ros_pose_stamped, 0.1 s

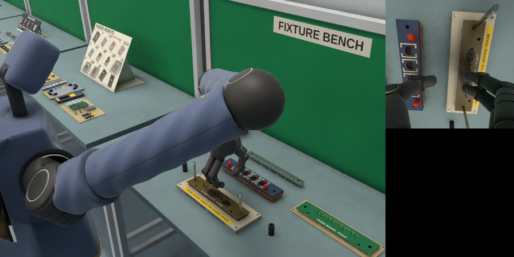R 609 -189 72, 2 0 -100, -99 -13 -2, 53, tips 0 -38 163, 15 37 165, -15 37 165. Base. Camera -38 -1177 927, 41 77 -49, 87 -50 -5
pose: {position: {x: 0.6086, y: -0.1893, z: 0.0719}, orientation: {x: -0.750, y: 0.661, z: -0.005, w: 0.006}}
gripper: {position: 0.0531}
thumb: {thumb_x: 0.0000, thumb_y: -0.0385, thumb_z: 0.1631}
index: {index_x: 0.0152, index_y: 0.0372, index_z: 0.1647}
middle: {middle_x: -0.0152, middle_y: 0.0370, middle_z: 0.1646}
base: {forward: 0.0000, left: 0.0000, turn_left: 0.000}

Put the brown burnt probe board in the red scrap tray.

pose: {position: {x: 0.5710, y: -0.1964, z: 0.0711}, orientation: {x: -0.750, y: 0.661, z: -0.002, w: 0.002}}
gripper: {position: 0.0534}
thumb: {thumb_x: 0.0000, thumb_y: -0.0392, thumb_z: 0.1636}
index: {index_x: 0.0152, index_y: 0.0370, index_z: 0.1647}
middle: {middle_x: -0.0152, middle_y: 0.0372, middle_z: 0.1646}
